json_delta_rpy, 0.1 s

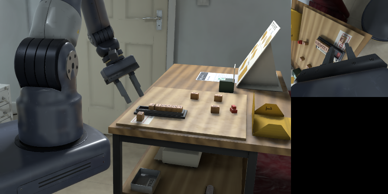R 415 95 80, 17 -51 -84, -91 25 -34, 37. Base. Camera -337 -685 405, 69 67 -29, 70 -71 2

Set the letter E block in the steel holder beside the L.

{"arm": {"position": {"x": -4.5, "y": 0.9, "z": -0.4}, "rotation": {"roll": -3.2, "pitch": 3.0, "yaw": 7.1}}}
